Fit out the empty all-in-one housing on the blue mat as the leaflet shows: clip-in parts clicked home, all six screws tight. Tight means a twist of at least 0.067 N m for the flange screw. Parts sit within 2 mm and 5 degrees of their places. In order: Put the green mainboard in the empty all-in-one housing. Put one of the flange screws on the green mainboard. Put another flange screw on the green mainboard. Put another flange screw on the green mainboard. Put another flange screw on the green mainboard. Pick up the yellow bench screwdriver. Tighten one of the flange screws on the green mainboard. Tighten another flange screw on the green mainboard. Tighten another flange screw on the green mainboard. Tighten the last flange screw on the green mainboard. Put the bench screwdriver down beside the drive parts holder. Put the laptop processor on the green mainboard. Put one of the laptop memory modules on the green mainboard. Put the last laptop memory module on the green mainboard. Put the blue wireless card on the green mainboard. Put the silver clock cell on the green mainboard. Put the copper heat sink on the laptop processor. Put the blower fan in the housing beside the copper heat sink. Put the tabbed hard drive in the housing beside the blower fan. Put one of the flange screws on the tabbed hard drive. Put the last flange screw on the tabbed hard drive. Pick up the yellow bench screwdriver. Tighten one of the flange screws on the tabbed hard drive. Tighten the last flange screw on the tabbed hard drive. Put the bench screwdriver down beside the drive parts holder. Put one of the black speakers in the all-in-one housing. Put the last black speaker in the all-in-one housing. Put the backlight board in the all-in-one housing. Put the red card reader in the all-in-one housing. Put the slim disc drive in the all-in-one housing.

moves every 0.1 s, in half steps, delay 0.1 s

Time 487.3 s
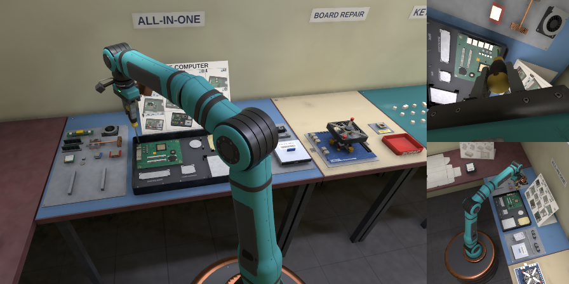C541 R424654467500600500438500578031

R501502513500656500500
R504502512500656500500
R504502511500634500500
R505502508500590498500
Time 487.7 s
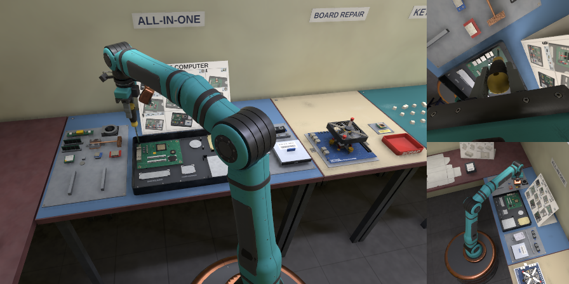C541 R423654469499600500516500599031

hold
hold
R504502498500508500500
hold
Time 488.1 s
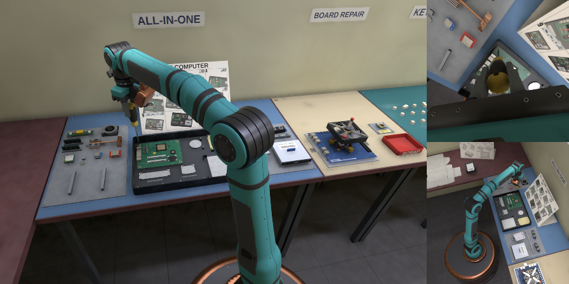C541 R424654470500600500543500590031

hold
R501502497
R501498497500498500500
R501488497500494500500
R500484496500472500500
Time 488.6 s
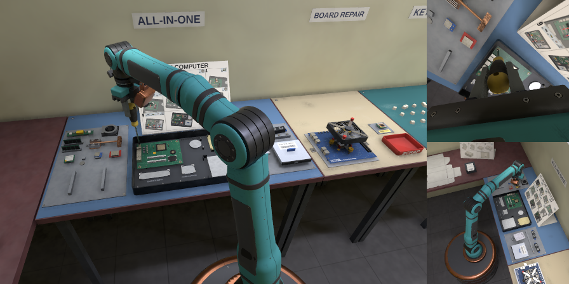C541 R424654470500600500544500590031

R500484491500430500500
R499490487500390500500
R501496483500364500500
R501498484500354500500
